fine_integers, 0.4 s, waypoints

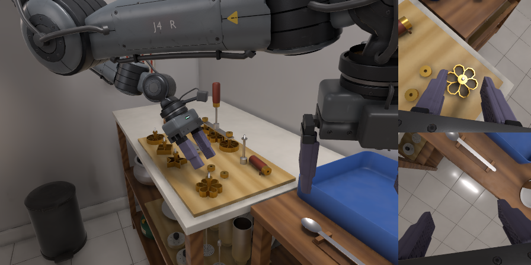R 529 -377 237, 9 13 -99, 96 -28 5, 94. L 357 -55 104, 50 -30 -81, -51 -86 0, 50. Base. Camera 347 -641 417, 0 92 -38, 100 -1 -3
52938,-37730,23745,-24651,-18546,-2248,9400,35660,-5516,10447,27385,-7582,8873,4997,0,0,0

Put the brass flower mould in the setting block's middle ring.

52937,-37729,23747,-24649,-18545,-2248,9400,36731,-6121,5557,27299,-7704,8980,4997,-2,1,0
